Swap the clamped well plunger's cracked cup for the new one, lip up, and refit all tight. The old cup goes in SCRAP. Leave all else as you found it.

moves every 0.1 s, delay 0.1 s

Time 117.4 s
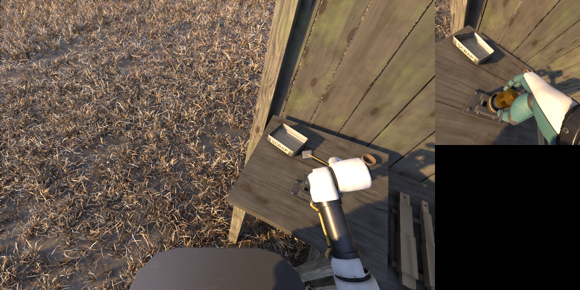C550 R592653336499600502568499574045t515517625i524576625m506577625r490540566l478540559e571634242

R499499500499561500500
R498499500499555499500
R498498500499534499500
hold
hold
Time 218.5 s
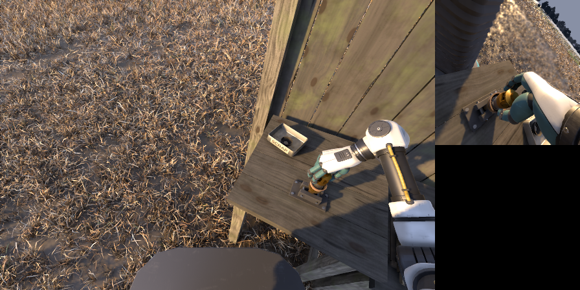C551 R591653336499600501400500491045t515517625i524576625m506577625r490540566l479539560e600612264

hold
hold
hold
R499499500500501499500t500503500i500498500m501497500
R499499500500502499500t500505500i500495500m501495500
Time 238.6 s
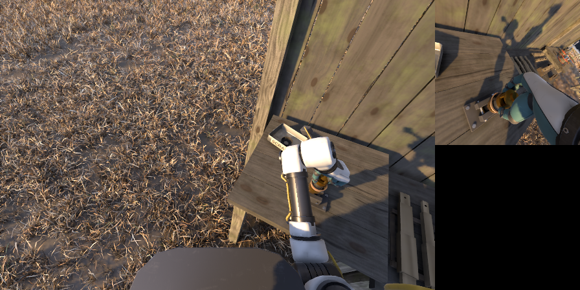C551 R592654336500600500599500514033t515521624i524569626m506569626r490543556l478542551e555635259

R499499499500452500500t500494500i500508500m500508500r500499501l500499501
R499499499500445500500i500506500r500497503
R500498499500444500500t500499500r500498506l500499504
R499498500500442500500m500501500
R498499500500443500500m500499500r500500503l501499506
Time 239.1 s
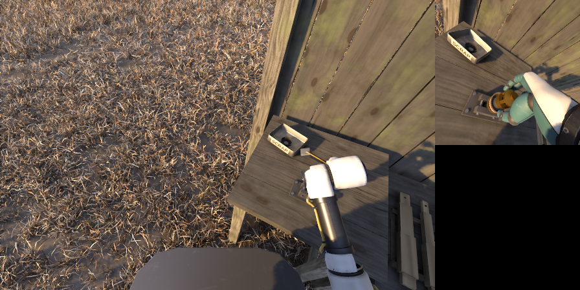C551 R592654336501600500556500583046t515516624i524577626m506577626r490540560l478540553e573633242

R498499500500444501500r500500502
R498498500500446501500r500500502l501499503
R498498500500451501500r500500502
R499499500500454501500r500500502l500500501
R499499501500456501500r500500502l500500501
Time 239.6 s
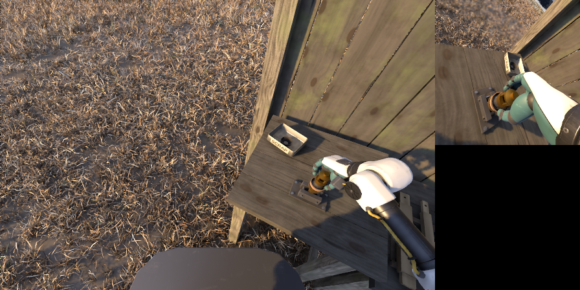C550 R591654336501600500469501595045t515517624i524577626m506576626r490540564l479539559e608609234

R500498502500456501500
R500498501500456500500
R500498501500453500500
R499498500500448500500
R498498501500445501500
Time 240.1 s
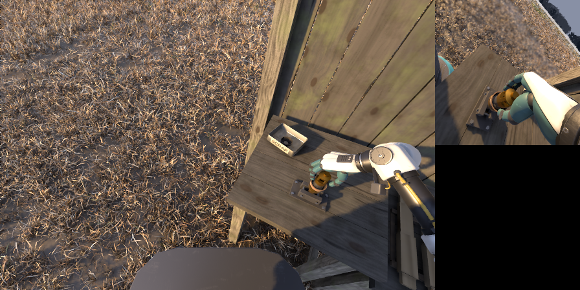C551 R592654336501600500411501546045t515517624i524577626m506576626r490540566l478539560e611605246

R498498500499446500500
R498498500499463500500
R498498500499483500500
hold
hold
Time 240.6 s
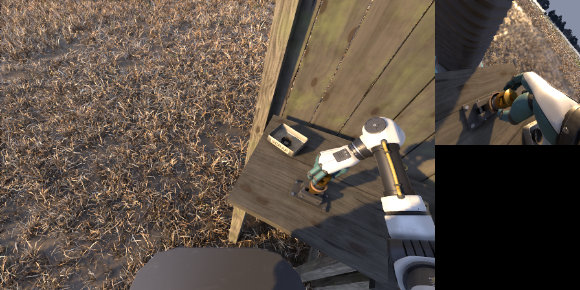C551 R591654336499600501401500486045t515517624i524577626m506576626r490540566l479539560e598612266

hold
hold
Rt500505500i500495500m500495500
R499499499500501499500i500494500m500494500
Ri500494500m500494500
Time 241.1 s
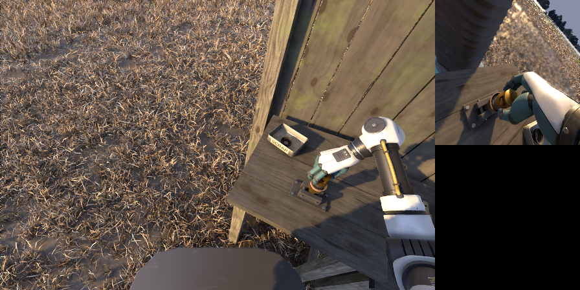C551 R591654336500600500401500486039t515519624i524574626m506574626r490540566l479539560e598613266

R499499498500502499500t500499500i500494500m500494500
Ri500494500m500497500
R499499499499502500500t500507499i499497499m500497498
R500499499500502500500t502521495i498491497m500491496r500501498l500500498
R500499499500506500500t503532490i498485495m500486494r500500497l501500497
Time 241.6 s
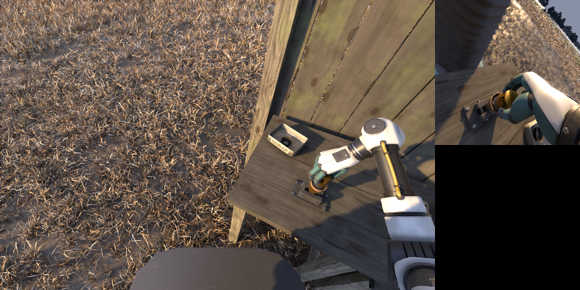C551 R591654336501600500401500489033t515521624i524569626m506569625r490540566l478539559e598613265

R500498499500523500500t503533489i498483495m500484494r500500497
R500498499500542500500t503529491i498484495r500500497l501501497
R500498499501552499500t502523493i498487496m499486495r500500497
R500499499501552499500t503527492i497485496m499485494r500500497l500500498
R500499499501549500500t504530490i497484495m499483493r500501497l500500498
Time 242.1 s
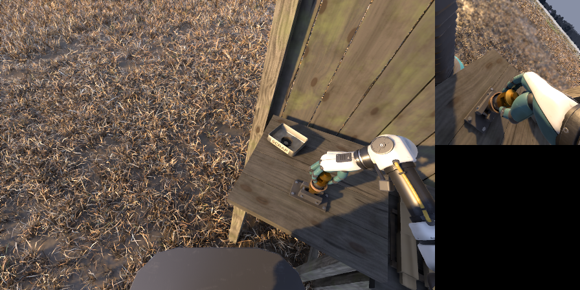C551 R591654336501600499410501543030t514523624i525568625m506569625r490540561l479540555e608608251

R500499500501547500500t505531489i497483495m499482493l500500498
R500499500501546500500r500501497l500501498
R500498500501545500500m500482493l500501498
R499498500501545500500i497482494r500501498
R499499500500548499500
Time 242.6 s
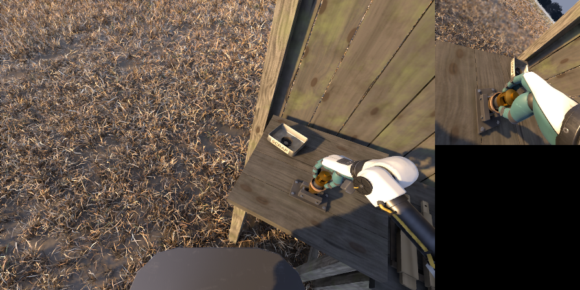C551 R591654336500600500467500594030t516524624i524569625m506569625r490541557l478541552e612604235

R499499500500551499500t503530490r499502499l500501499
R500498500500553499500t501522494i498487496m499487495
R500498499500548499500t502525493i498486496m499485495
R500498499500541499500t502528491i497484495m500484494
R500498499500536499500t502525493i497486496m500485495
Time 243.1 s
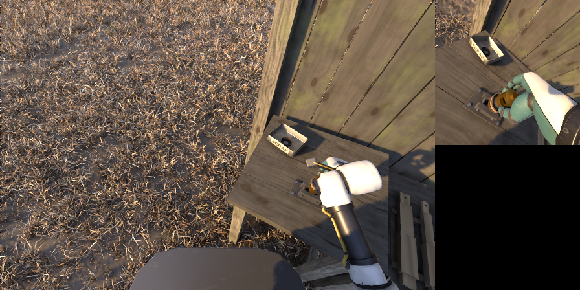C551 R592654336500600500548500588030t515523624i525568625m506569625r490543556l478542551e583628236

R500498499500535499500t503528491i497484495m500484494
R500498499499536499500t505531489i497483495m499482493
R500498498499533499500
R500498498500521499500
Rt509531489m499481492
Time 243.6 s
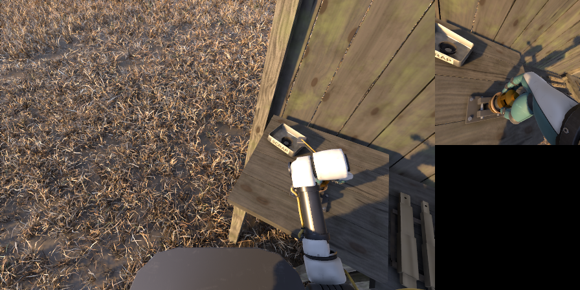C551 R591654336500600500588500548029t510524624i524567625m507570626r490543556l478542551e561635248

hold
Rt512531489
Rt512529490i497485495
R501498497499499500500t505515497i499493498m499491497
R501498497499497500500t499500500i499500500m500500501
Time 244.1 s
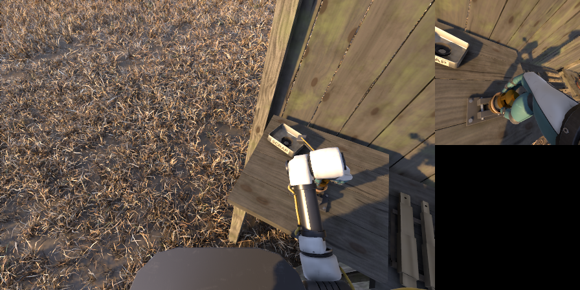C551 R591654336500600501589499545029t511524624i525567625m507570626r490543556l478542551e559636250

R501497497499494499500t499498500i500502500m500502500
R500496497500491499500t499496500i499504500m500504500
R500491498500488500500t500490500i500511500m500511499r500498502l500499502
R500482499500485500500t503479500i500524499m499520499r500499504l500499503
R500473500500485500500t504484500i499521499m499515499r500498507l501498506
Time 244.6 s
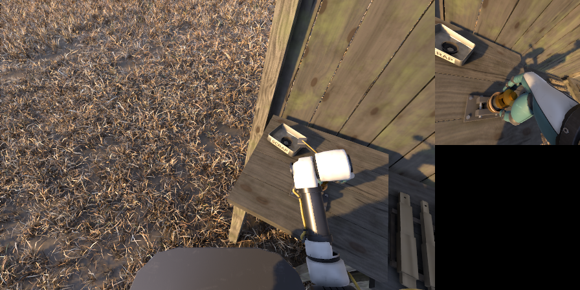C551 R592652336500600500582500557048t511515624i525577626m507579626r490542557l478541552e562635248

R499466501500485500500i499509500l501499503
R499466499501492500500t502499500r500500504
R500472497504503500500r500500502l500500502
R502481493506512501500i500499500r500500502
R504489489507516501500r500500502
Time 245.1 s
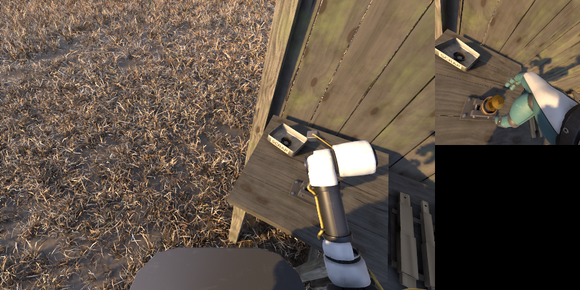C551 R592638335500600503576498565073t515503624i524591626m506591625r490541564l478540557e571633249

R506494486508517501500l501500502
R507497485510517501500r500499501
R507499485510517501500
R507500485510517501500l500499501
R507500485511516501500
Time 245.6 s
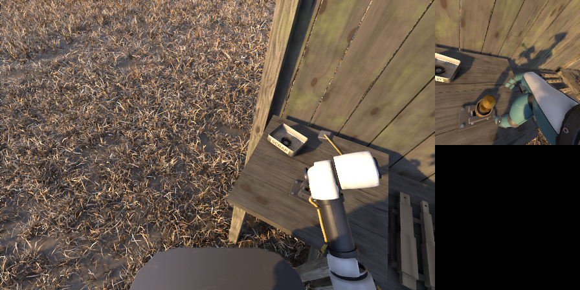C551 R596636329501598519591492540073t515503624i524591626m506591625r490540566l479540559e573633242

R507500484512515500500
R506501484513515500500
R506502483513515501500
R507502483514514501500
R508502483514513501500
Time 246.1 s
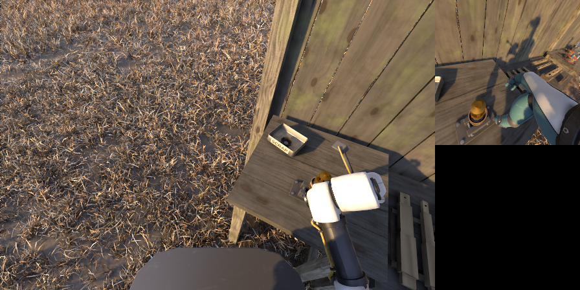C551 R600637321507592538599488512073t515503624i524591626m506591625r490540566l478539560e575632229

R508503483515512502500
R507503483515512502500
R507503483516511502500
R508503483516511502500
R508502483517510503500
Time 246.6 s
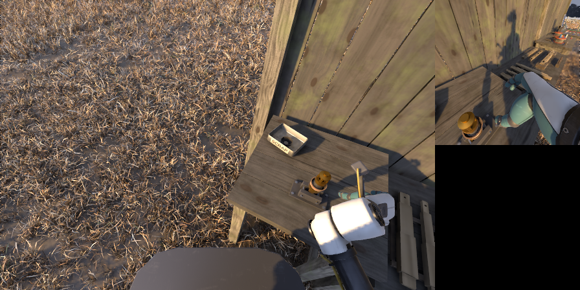C550 R605639313514579559599491489073t515503624i524591626m506591625r490540566l478539560e580625213

R508502483517509504500
R506501487513506504500
R503501494507503502500
hold
R498499502500501500500
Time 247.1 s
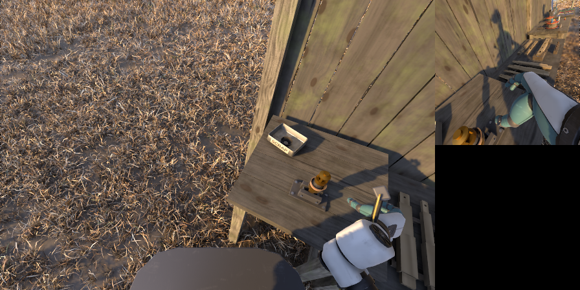C550 R608639308517566573597499477073t515503624i524591626m506591625r490540566l478539560e590614202

hold
hold
hold
hold
hold
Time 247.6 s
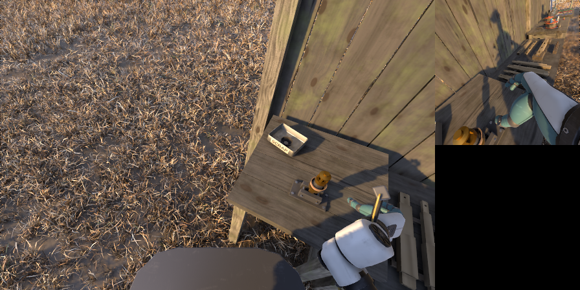C550 R608639308518567572597500477073t515503624i524591626m506591625r490540566l478539560e589614202

R498500502
hold
hold
hold
hold
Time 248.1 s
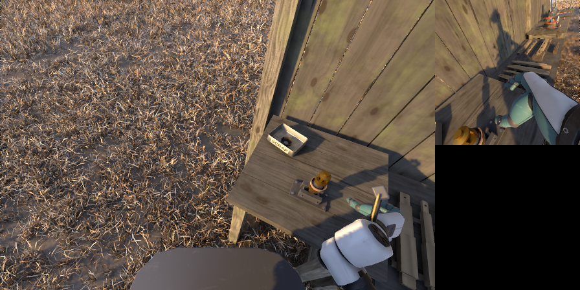C550 R608639308518567572597500477073t515503624i524591626m506591625r490540566l478539560e589615202

hold
hold
hold
hold
hold
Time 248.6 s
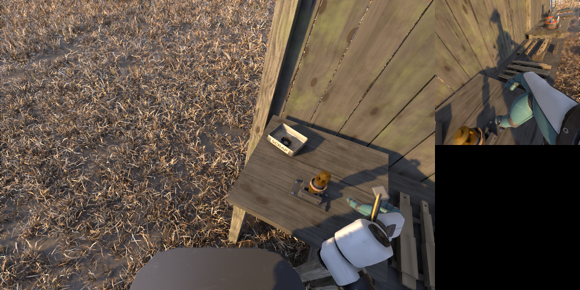C550 R608640308518567572597500477073t515503624i524591626m506591625r490540566l478539560e589615202

done
